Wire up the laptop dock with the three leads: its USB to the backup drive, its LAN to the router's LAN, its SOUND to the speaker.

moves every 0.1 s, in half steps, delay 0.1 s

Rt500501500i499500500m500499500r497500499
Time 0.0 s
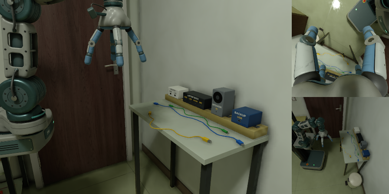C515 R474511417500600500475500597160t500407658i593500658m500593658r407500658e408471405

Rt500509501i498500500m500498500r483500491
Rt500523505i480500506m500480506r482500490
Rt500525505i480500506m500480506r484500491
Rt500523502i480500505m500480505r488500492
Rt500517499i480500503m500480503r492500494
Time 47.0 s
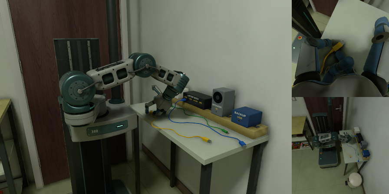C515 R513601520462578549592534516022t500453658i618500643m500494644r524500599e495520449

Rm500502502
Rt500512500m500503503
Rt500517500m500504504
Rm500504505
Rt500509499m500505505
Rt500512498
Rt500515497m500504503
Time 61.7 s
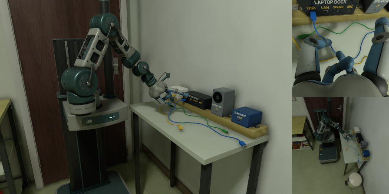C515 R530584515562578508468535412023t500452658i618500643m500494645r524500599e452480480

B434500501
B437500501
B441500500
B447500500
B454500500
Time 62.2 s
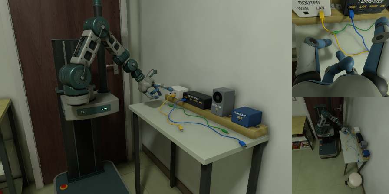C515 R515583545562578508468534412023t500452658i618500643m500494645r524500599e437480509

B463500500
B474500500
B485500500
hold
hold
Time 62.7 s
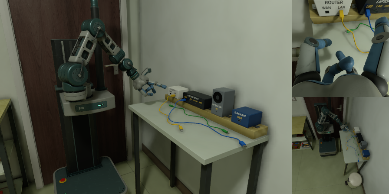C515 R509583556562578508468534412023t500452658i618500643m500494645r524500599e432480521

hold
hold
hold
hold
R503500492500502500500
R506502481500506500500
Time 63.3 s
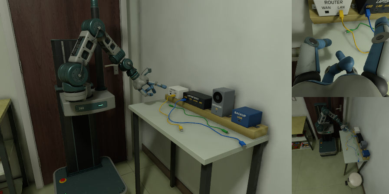C515 R510583556562578508468535412023t500452658i618500643m500494645r524500599e432480520

R511504459500512500500
R517508442500520500500
R523508423500526500500
R527510412500528500500
R528510402500530500500
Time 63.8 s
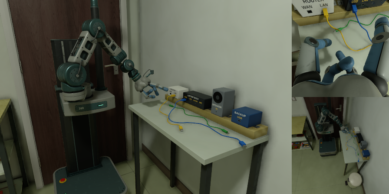C515 R514585542562578498454535418023t500452658i618500643m500494645r524500599e434481517

R530508402500532500500
R530506402500532500500
R530506402500530500500
R530504402500530500500
R529504400498530499500
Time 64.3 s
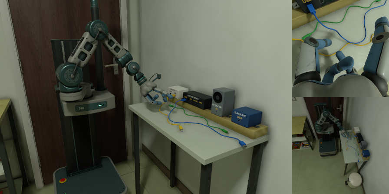C515 R522587515559579481433535434023t500452658i618500643m500494645r524500599e439484512

R531504401498530499500
R531502401500530500500
R530502402500530500500
R530502402501530498500
R529508404498530499500
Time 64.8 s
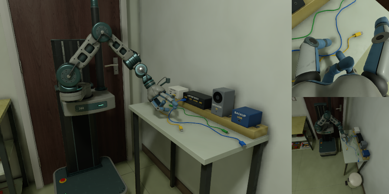C515 R530588489551579466418534455023t500452658i618500643m500494645r524500599e447488505

R528514408498530499500
R524522426500528500500
R518526445500524500500
R511524468498514499500
R505520485499506497500
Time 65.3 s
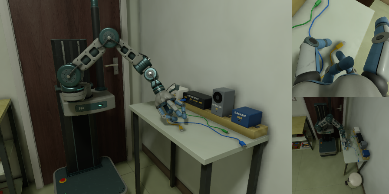C515 R535592469542579455409534475023t500452658i618500643m500494645r524500599e456494501

hold
R501504498500502500500
R500500500
hold
hold
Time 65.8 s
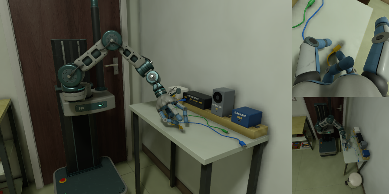C515 R536595467541579453409534478023t500452658i618500643m500494645r524500599e459496501

hold
R499508502
R499516502
R499522502
R497524501
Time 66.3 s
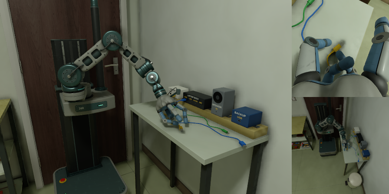C515 R536597468541579453409534478023t500452658i618500643m500494645r524500599e459497501

R498520499
R500514500
R500508500
hold
Rm500502501
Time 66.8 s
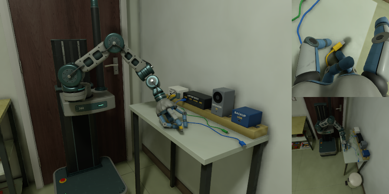C515 R536601468541579453409534478022t500452658i618500643m500493644r524500599e461499501

Rm500503502
Rt500512500m500504503
Rt500517500m500504504
Rm500505504
R500502500t500508500m500505505
R498504499500500500500t500510498
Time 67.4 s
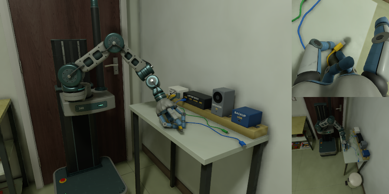C515 R536601468541578453409535478011t500466658i618500643m500495646r524500599e461499501

Rt500513497m500503502
Rt500514496m500502501
R497506497499500502500t500513495m500500499
Rm500498498
Rt500511494m500495497
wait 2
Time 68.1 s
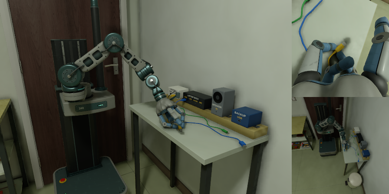C515 R536601468542578453409536478007t500470657i618500643m500497646r524500599e461499501

hold
R498504499
R498500499
R498498499
R498492499
R500484500
R499476502
R499470504
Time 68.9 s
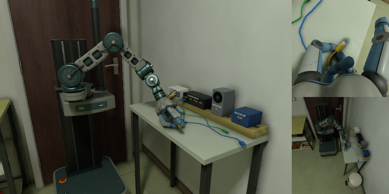C515 R536598468541578453409535478008t500471656i618500643m500498647r524500599e459497501

R501464504
R501468504
R501476504
R499488502
hold
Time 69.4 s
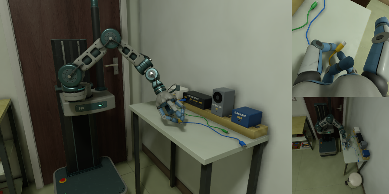C515 R536591469541578453409535478008t500471656i618500643m500498647r524500599e457493502

R500500500
hold
hold
R501500504500494500500
R503498509500488500500
R506498519499480502500
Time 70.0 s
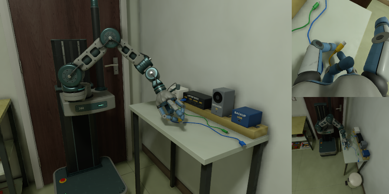C515 R536591470543578455410534474008t500471656i618500643m500498647r524500599e456493501

R510496527499470502500
R511496531499466502500
R509496530499464502500
R511496531497462501500
R511494531497462501500
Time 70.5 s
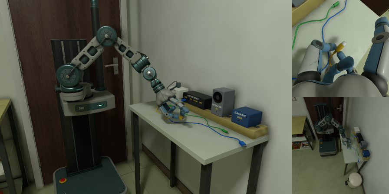C515 R539590477552579467419532451008t500471656i618500643m500498647r524500599e453491500

R511494531499464502500
R513494532499464502500
R513494532500462500500e485500482
R511494531500462500500
R510492528499462502500
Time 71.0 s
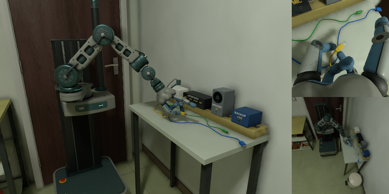C515 R542588487560579486443530424008t500471656i618500643m500498647r524500599e449490496

R511492531497462501500
R509496530497464501500
R509496530499464502500
R508496532500462500500
R509496530498462499500
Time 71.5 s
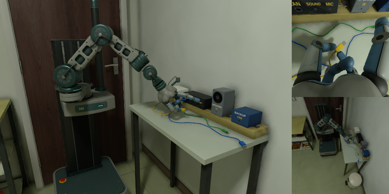C515 R545587496560580505471528408008t500471656i618500643m500498647r524500599e449490492

R508496532498464499500
R510496533498464499500
R508498534497462501500
R508498532497462501500
R508498532500464500500
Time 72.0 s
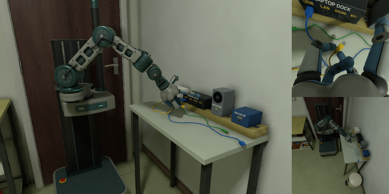C515 R547586505555580523504525403008t500471656i618500643m500498647r524500599e453492489

R510500535500464500500
R510500535498462499500
R511500537498462499500
R513502536498464499500
R518502535498464499500
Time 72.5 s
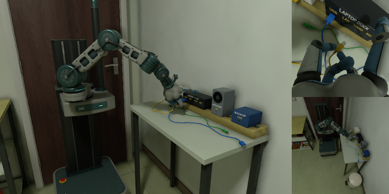C515 R549586514546581537533524409008t500471656i618500643m500498647r524500599e459496488

R525502533498466499500
R525502532501472498500
R524502523501482498500
R516500514500490500500
R508500507
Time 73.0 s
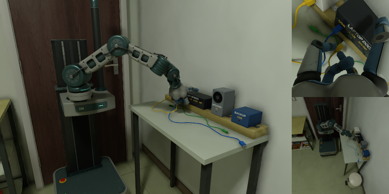C515 R555587522537581547554522419008t500471656i618500643m500498647r524500599e469502488

R504500501
hold
hold
R503500503
R507498504497500501500
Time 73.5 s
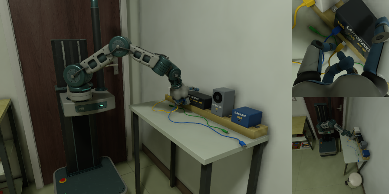C515 R556587522536581547555522420008t500471656i618500643m500498647r524500599e470503488

R513498506497500503500
R516498508496500505500
R515500507e513512506
R515498507
R511498506
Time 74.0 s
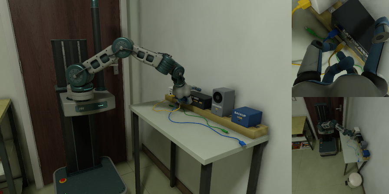C515 R560586524534583545555522419008t500471656i618500643m500498647r524500599e474505491

R511500506499502502500
R507500504
R506500502500500500500
hold
hold
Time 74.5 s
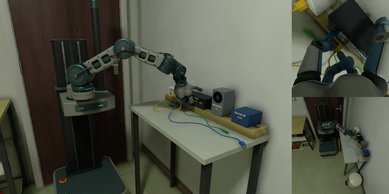C515 R561587525533583545554522419008t500471656i618500643m500498647r524500599e476506491

hold
Rt500512502m500493495
Rm500490493
Rm500487491
Rt500510498m500486489
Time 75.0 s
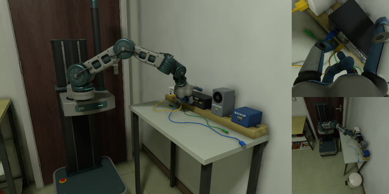C515 R561586525533583545554523419007t500473661i618500643m500499648r524500599e476506491

R504500501m500485487
hold
hold
hold
hold
Rt500518492m500495496
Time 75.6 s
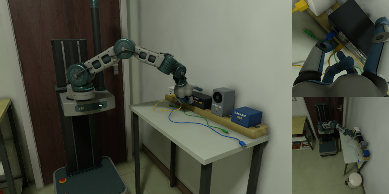C515 R561586525533583545554523419006t500472662i618500643m500497647r524500599e476506491

Rt500525488m500492494
Rt500529485m500489491
Rt500530483m500486489
Rt500530483m500486489
Rm500486489
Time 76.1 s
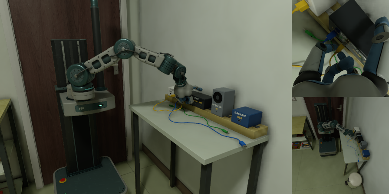C515 R561586525533583545554523419006t500476660i618500643m500501648r524500599e476506491

hold
hold
hold
R504500501
R505500504
R508498507
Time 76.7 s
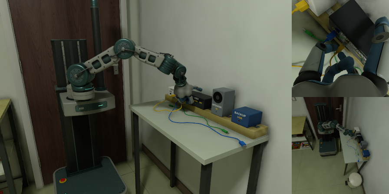C515 R561587525533583545554523419006t500476659i618500643m500502648r524500599e476506491

R513498511
R517500512
R519500513
R521500513
R521500513
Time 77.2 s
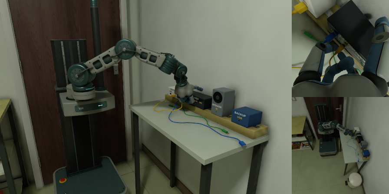C515 R563586527533583545554523419006t500477659i618500643m500501647r524500599e478507492

R517500512
R513500511
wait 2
R512500508
R508500507
R505500504
R500500500
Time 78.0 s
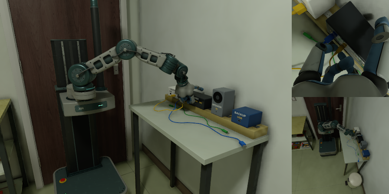C515 R563586527533583545554523419006t500477659i618500643m500502647r524500599e478506493

R499500497
R497502497
hold
R497502497
hold
hold
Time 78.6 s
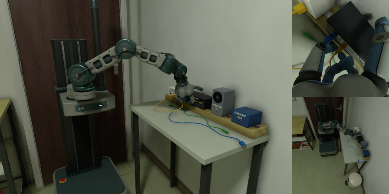C515 R563586527533583545554522419006t500477659i618500643m500502648r524500599e477506492

Rt500486498m500491497
Rt500489496m500492499
Rt500490496
R497500503t500487496m500491497
Rt500487501m500488492
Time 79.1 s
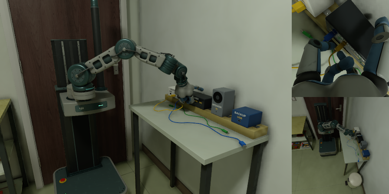C515 R563586525534583545554522419015t500463654i618500643m500497649r524500599e477506492

Rt500491503m500487488
R498500508t500498504m500489490
Rt500501503m500492492
Rt500502503m500494493
Rm500495494
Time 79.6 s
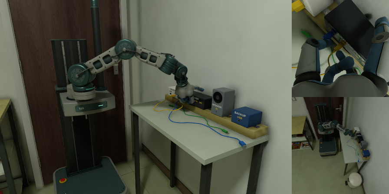C515 R563587525534583545553522418020t500456658i618500643m500495646r524500599e477506492

R495498509m500496494
Rm500495493
R496496507t500497498m500493492
R493490502t500495497m500491492
R488482498500500500500t500493496m500489492
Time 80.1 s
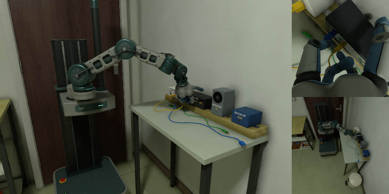C515 R563587525533583545553522418019t500458659i618500643m500496644r524500599e477506492

R477470492500504500500t500493497m500491496
R468466487503512499500t500499500m500497501
R461472479504522499500t500505501m500505505
R457482477506528500500t500507502m500507505
R458492482506532500500
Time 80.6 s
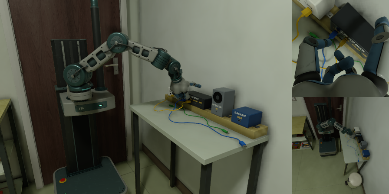C515 R555579522540582542542524412016t500456657i618500643m500491643r524500599e465497490

R458498482506534500500m500503502
R458500482506534500500t500502500
R458502482505534497500t500501500m500501501e441478506
R458500482505534497500
R458498482505534497500
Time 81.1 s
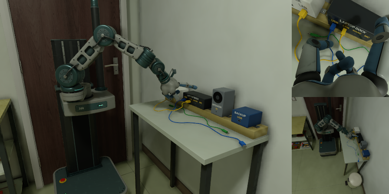C515 R544579516553579532513529405016t500459657i618500643m500494645r524500599e450489492

R459496482505532497500
R463496486505530497500
R470496488503524499500
R480498491503516499500
hold
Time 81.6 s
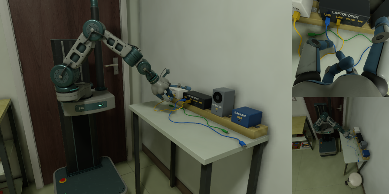C515 R535578512561576521491533406016t500459657i618500643m500494645r524500599e439484494

hold
R500500500
hold
Rt500496500m500499498
hold
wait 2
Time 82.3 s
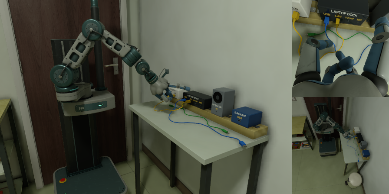C515 R535578512561576521491533406019t500455657i618500643m500493643r524500599e439484494

hold
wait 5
B503500500
B510500500
B522500500
B533500500
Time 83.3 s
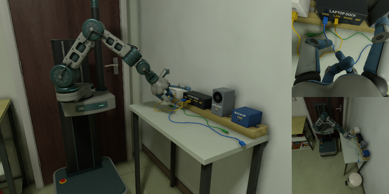C515 R536578510561576521491533406019t500455657i618500643m500493643r524500599e440484492

B543500500
B552500501
B558500501
B563500500
B565500500
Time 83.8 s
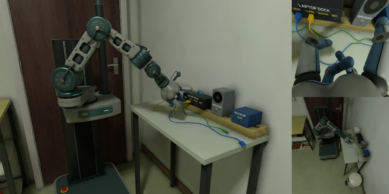C515 R549578486561576521491533406019t500455657i618500643m500493643r524500599e451484471

B565500500
B563500501
B559500501
B553500501
B545500500
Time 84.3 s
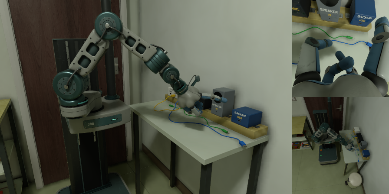C515 R564578456561576521491533406019t500455657i618500643m500493643r524500599e467484440

B535500500
B525500500
B513500500
hold
hold
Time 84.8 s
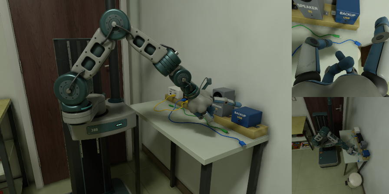C515 R571579443561576521491534406019t500455657i618500643m500493643r524500599e475484425

R503502503500504500500 B500500500
R509510505503512499500
R516518514503522497500
R523522520503528497500
R528524524501534496500
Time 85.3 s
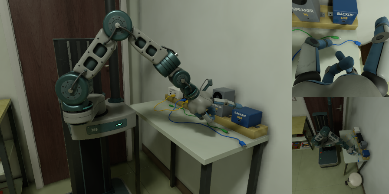C515 R574582446564575514479536409019t500455657i618500643m500493643r524500599e478485429

R530524523502536494500
R530524525502538494500
R532522525503538492500
R533522528503538492500
R532524525500538494500
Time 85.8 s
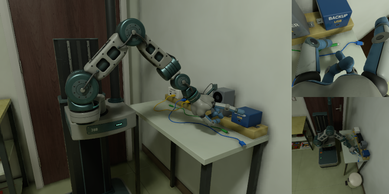C515 R582588451570572494452540422019t500455657i618500643m500493643r524500599e487491442

R526528523500534494500
R520532517500528494500
R511528510499520496500
R507522504499512497500
R502512501
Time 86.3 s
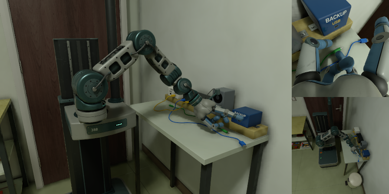C515 R587595455569569479437542434019t500455657i618500643m500493643r524500599e495500453

R500504500
hold
hold
R500508500
R501516498499500502500
R501524498
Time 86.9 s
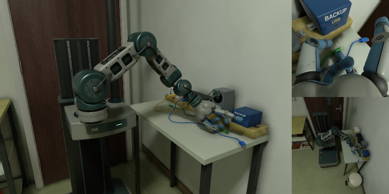C515 R587596455569569478437542434019t500455657i618500643m500493643r524500599e496501454

R501526498
R500522500500498500500
R500514500
hold
R498504499
